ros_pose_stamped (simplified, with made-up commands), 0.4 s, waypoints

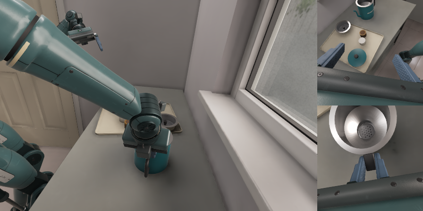R 355 -556 854, 34 24 -91, 58 -81 0, 21. L 446 -10 1048, -6 -77 -64, -91 30 -27, 110. Base. Camera 102 -804 1200, 66 59 -46, 70 -71 9
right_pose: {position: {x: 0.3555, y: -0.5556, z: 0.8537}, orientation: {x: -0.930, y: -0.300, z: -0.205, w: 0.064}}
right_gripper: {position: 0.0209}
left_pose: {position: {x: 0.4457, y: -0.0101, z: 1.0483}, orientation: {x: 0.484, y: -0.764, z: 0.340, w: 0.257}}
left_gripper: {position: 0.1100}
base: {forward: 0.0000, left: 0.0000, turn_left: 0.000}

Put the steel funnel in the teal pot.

right_pose: {position: {x: 0.3553, y: -0.5556, z: 0.8565}, orientation: {x: -0.929, y: -0.300, z: -0.205, w: 0.065}}
right_gripper: {position: 0.0725}
left_pose: {position: {x: 0.4457, y: -0.0101, z: 1.0482}, orientation: {x: 0.484, y: -0.764, z: 0.340, w: 0.257}}
base: {forward: 0.0000, left: -0.0004, turn_left: 0.000}
